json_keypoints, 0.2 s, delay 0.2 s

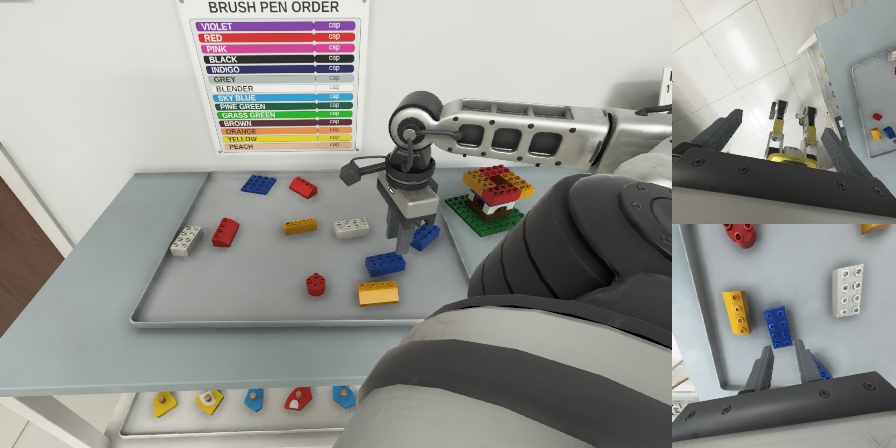R 250 -454 65, 0 0 -100, 79 -61 0, 30. L 374 153 388, 0 0 -100, 0 -100 0, 110. Base. Head -53 41. Camera 91 -68 447, 45 -61 -65, -80 -60 0
{"right": {"points": [250.2, -453.9, 185.1, 230.0, -438.9, 65.1, 269.8, -469.5, 65.1]}, "left": {"points": [374.3, 152.9, 508.1, 374.5, 87.8, 388.1, 374.3, 217.8, 388.1]}, "base": [0.0, 0.0, 0.000], "head": [-0.928, 0.709]}

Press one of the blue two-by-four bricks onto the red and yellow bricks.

{"right": {"points": [258.7, -436.3, 175.7, 238.7, -421.2, 55.7, 278.2, -452.3, 55.7]}, "left": {"points": [374.3, 152.7, 508.2, 374.5, 87.7, 388.2, 374.3, 217.7, 388.2]}, "base": [0.1, 0.0, 0.000], "head": [-0.927, 0.708]}
